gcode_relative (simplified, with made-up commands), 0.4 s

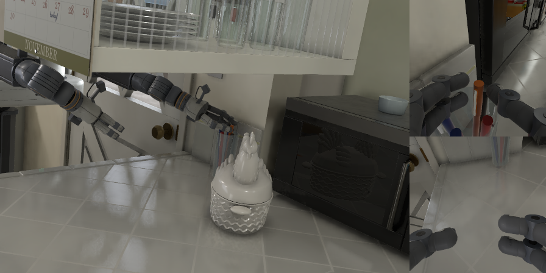R 695 33 1077, -1 84 -54, 99 -6 -12, 37, tips 0 -28 129, 12 27 130, -12 27 131. L 802 384 1083, 81 49 -32, 48 -87 -10, 18, tips 0 18 146, 12 -17 147, -12 -17 147. Camera 1768 -738 1436, -66 70 -26, 70 71 13

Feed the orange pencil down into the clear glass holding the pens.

T2 G91 G1 X-34.0 Y-28.4 Z34.4 A0.0 B0.0 C0.0 S37.0
T2 M100 (thumb) 0.0 10.8 0.0
T2 M100 (index) 0.0 -10.7 0.0
T2 M100 (middle) 0.0 -10.7 0.0
